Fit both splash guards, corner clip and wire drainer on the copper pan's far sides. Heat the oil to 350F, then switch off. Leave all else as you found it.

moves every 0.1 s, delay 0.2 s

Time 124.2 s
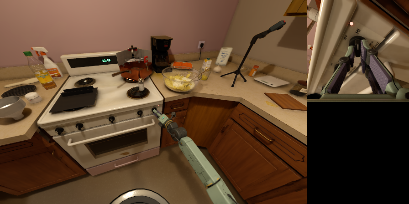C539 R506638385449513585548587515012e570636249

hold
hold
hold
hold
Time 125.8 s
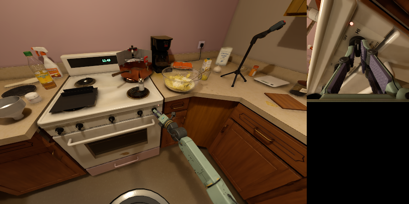C539 R506638385449513585548587515012e570636249

hold
hold
hold
hold
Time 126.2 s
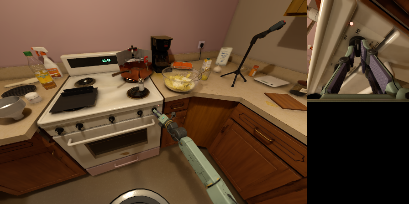C539 R506638385449513585548587515012e570636249

hold
hold
hold
hold
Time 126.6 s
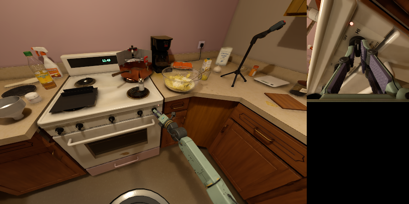C539 R506638385449513585548587515012e570636249

hold
hold
hold
hold
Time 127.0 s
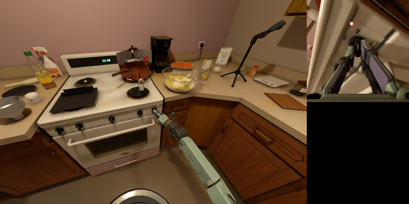C539 R506638385449513585548587515012e570636249

hold
hold
hold
hold
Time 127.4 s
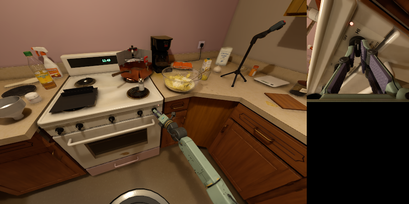C539 R506638385449513585548587515012e570636249

hold
hold
hold
hold
